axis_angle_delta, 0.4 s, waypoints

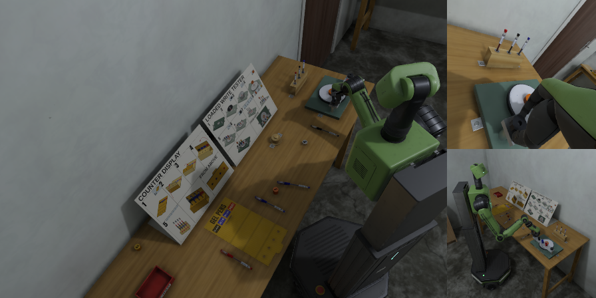R 539 -242 95, 0 1 -100, 94 -33 0, 11, tips 12 29 125, 15 66 125, 6 45 69, -10 42 62. Base. Camera -311 624 1294, 58 -17 -80, -42 -90 -11

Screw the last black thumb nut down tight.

position: 0.0 0.1 0.1; gripper: 1.8; thumb: -0.5 -0.4 0.0; index: 0.7 0.4 0.0; middle: 0.0 0.0 -0.1; ring: 0.0 0.0 0.0
base: 0.0 0.0 0.0
